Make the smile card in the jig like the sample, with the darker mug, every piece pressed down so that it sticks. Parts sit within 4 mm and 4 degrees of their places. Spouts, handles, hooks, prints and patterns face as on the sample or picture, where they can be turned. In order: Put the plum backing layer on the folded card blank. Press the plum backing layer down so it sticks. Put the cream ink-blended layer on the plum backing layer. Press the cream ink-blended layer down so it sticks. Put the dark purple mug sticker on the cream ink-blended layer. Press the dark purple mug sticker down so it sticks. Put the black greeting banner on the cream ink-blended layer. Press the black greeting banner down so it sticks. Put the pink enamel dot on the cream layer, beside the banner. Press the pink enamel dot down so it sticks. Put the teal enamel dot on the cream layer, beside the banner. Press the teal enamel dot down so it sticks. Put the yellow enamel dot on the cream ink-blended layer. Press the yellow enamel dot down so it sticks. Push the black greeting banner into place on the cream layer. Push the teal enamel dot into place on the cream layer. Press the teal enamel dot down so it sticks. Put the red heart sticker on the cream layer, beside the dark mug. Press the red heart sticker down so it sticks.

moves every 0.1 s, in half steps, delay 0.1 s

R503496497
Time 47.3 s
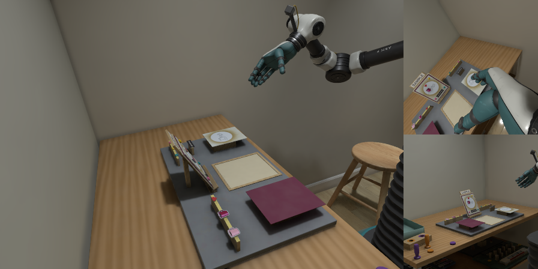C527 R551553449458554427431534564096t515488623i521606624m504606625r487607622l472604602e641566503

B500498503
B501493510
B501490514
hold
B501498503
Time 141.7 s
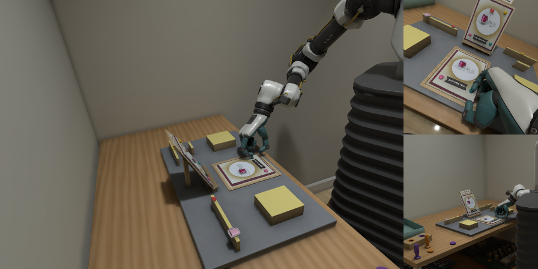C527 R538612423514595471406504466013t517528607i517569610m507543574r490541566l479539560e604555509

R408468516500500503500i501496498
R392486519i501497498
R386492521498502504500
R386494521498502504500
R388496523498502504500
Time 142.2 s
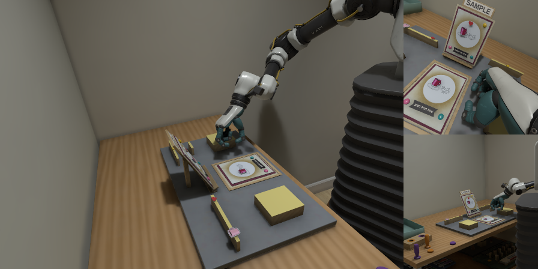C527 R515605427512595470406502467012t517528607i518566608m507543574r490541566l479539560e585541510

R388496523498502504500
R388496523501502504500
R392496522501502504500
R401494520
R415496518501502504500
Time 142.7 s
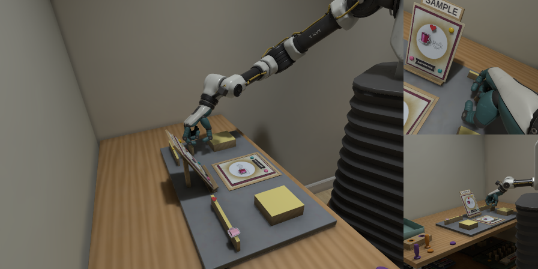C527 R488605433509594468405499468012t517528607i518566608m507543574r490541566l479539560e577551496

R426494516
R442496513500500503500
R454494511500500503500
R470496508
R487496503
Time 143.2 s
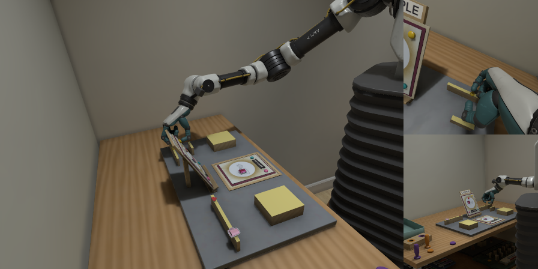C527 R470605437508594468405497468012t517528607i518566608m507543574r490541566l479539560e567553481

hold
hold
hold
hold
R503494500
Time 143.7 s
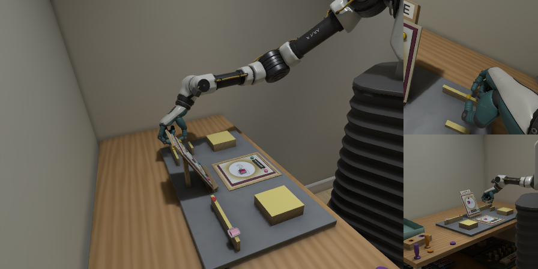C527 R468605437507594468405497469012t517528607i518566608m507543574r490541566l479539560e566553479

hold
R506494500
hold
hold
hold
R496508495
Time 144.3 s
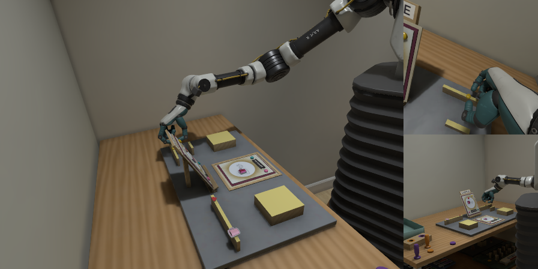C527 R468604437507595468405496469012t517528607i518566608m507543574r490541566l479539560e566552479

R492518494
R489524491
R491520492
R495512494
hold
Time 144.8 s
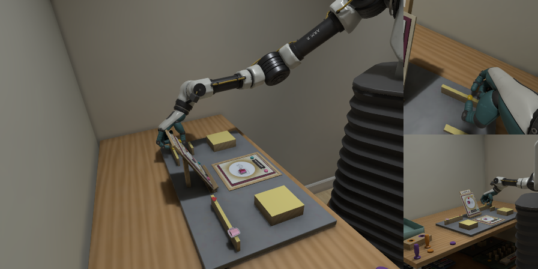C527 R465610436507594468405497468012t517528607i518566608m507543574r490541566l479539560e564554472

hold
hold
Rt500504500i500495500
hold
Ri500495500
Rt500502500i500495500
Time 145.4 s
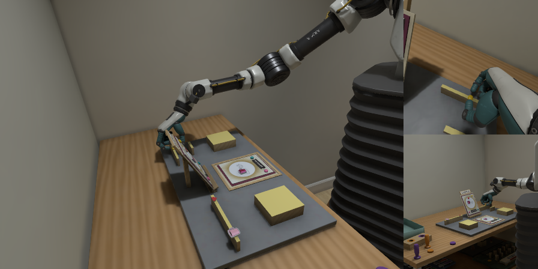C527 R465610436507595468405497469007t517531607i518563608m507543574r490541566l479539560e564554472

Rt500502500i500495500
Rt500502500i500495500
Rt500503500i501495500
Rt500498500i501495500
R503496500t500500499i500499499
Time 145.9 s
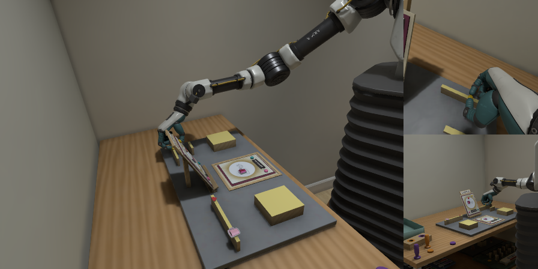C527 R465610436507595468405497469001t517533607i518556608m507543574r490541566l479539560e564554472

Rt500502498i500498498m500500498r500500498l500500498
Rm500500497r500500497
Ri501497499m500500497l501500497
Rm500500497r500500497
Rm500500497l501501498
